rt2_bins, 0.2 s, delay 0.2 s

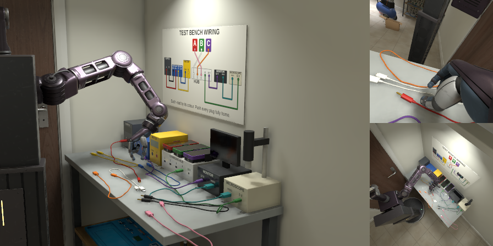R 23 -466 85, -31 1 -95, 5 100 0, 11, tips 13 23 105, 13 55 106, 6 37 62, -8 34 56, -18 33 50. Base. Camera -1546 -235 523, 95 -25 -19, -26 -97 0

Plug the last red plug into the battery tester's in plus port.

0 128 129 127 128 128 128 221 128 128 128 128 128 128 128 128 128 128 128 128 128 128 128 128 128 128
